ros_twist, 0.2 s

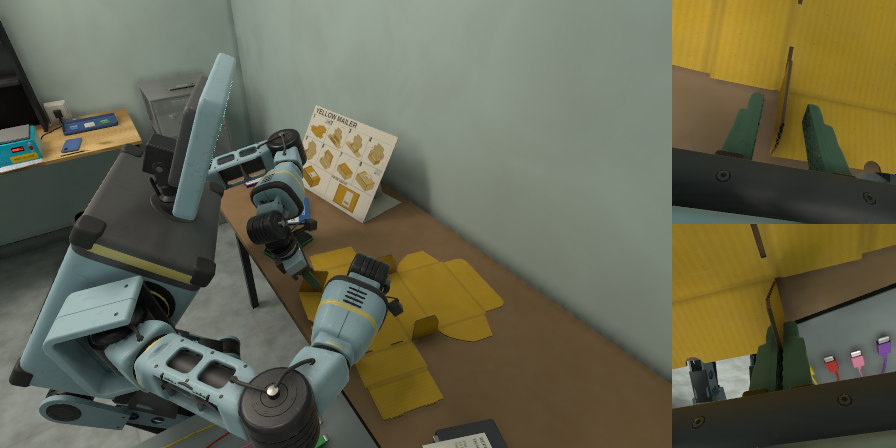R 473 -219 56, -27 -3 -96, 16 -99 -1, 2. L 438 4 63, 46 5 -89, 15 -99 3, 35. Base. Camera 386 -755 783, 12 80 -59, 98 -17 -3

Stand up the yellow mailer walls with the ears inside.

right_twist: {linear: {x: 0.039, y: 0.008, z: 0.013}, angular: {x: -0.12, y: 0.71, z: 0.00}}
right_gripper: {position: 0.000}
left_twist: {linear: {x: 0.003, y: -0.004, z: -0.001}, angular: {x: 0.09, y: -0.09, z: 0.04}}
left_gripper: {position: 0.035}
cmd_vel: {linear: {x: 0.000, y: 0.000}, angular: {z: 0.00}}
